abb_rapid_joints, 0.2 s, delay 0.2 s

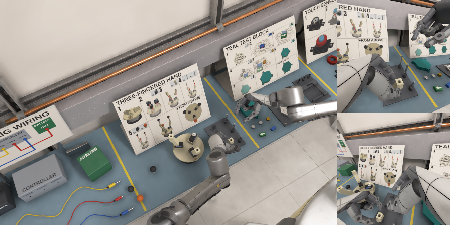R joints 22 63 -51 124 27 -35 89, 557 -180 195, 1 65 -76, 100 -1 0, 17, tips 15 27 134, 16 74 135, 7 47 80, -11 44 71. L joints 43 30 -86 99 -5 -38 122, 533 -102 78, -8 -63 -77, -99 13 0, 16, tips 15 -28 134, 17 -74 136, 7 -46 80, -11 -44 71. Torso joints 873. Camera 130 446 1407, 44 -27 -85, -59 -81 -5
T_ROB_R: MoveAbsJ [21.6,62.9,-50.7,124.1,27.4,-34.8,88.9], vmax, fine, tool0;
T_ROB_R: g_MoveTo 17.5;
T_ROB_R: Set_thumb [14.7,27.1,133.9];
T_ROB_R: Set_index [16.4,74.3,135.4];
T_ROB_R: Set_middle [6.8,47.2,80.1];
T_ROB_R: Set_ring [-10.6,43.6,71.0];
T_ROB_L: MoveAbsJ [43.2,29.9,-86.5,99.1,-4.6,-38.5,121.7], vmax, fine, tool0;
T_ROB_L: g_MoveTo 16.0;
T_ROB_L: Set_thumb [14.8,-27.9,134.2];
T_ROB_L: Set_index [16.5,-73.7,135.5];
T_ROB_L: Set_middle [7.2,-46.5,80.0];
T_ROB_L: Set_ring [-10.6,-43.6,71.2];
Set_torso [873.3];

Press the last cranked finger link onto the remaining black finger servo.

T_ROB_R: MoveAbsJ [21.6,63.0,-50.7,124.1,27.5,-34.8,88.9], vmax, fine, tool0;
T_ROB_R: g_MoveTo 17.3;
T_ROB_R: Set_thumb [14.6,26.8,133.9];
T_ROB_R: Set_index [16.2,74.6,135.4];
T_ROB_R: Set_middle [6.7,47.4,80.4];
T_ROB_R: Set_ring [-10.6,43.6,71.1];
T_ROB_L: MoveAbsJ [42.8,28.2,-86.7,97.1,-5.7,-38.4,122.3], vmax, fine, tool0;
T_ROB_L: g_MoveTo 15.9;
T_ROB_L: Set_thumb [15.0,-27.9,134.3];
T_ROB_L: Set_index [16.6,-73.6,135.2];
T_ROB_L: Set_middle [7.2,-46.6,80.3];
T_ROB_L: Set_ring [-10.6,-43.9,70.5];
